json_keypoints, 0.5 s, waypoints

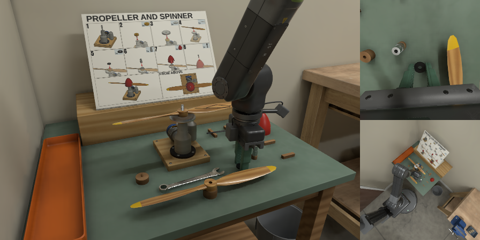R 485 68 12, 0 0 -100, -99 17 0, 24. Base. Camera 17 411 396, 85 -32 -42, -35 -94 -1
{"arm": {"points": [485.0, 67.8, 132.1, 506.7, 64.4, 12.0, 463.0, 71.8, 12.1]}, "base": [0.0, 0.0, 0.000]}

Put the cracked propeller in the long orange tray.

{"arm": {"points": [485.2, 67.5, 132.3, 511.9, 63.3, 12.3, 458.4, 72.5, 12.4]}, "base": [0.1, 0.0, 0.000]}
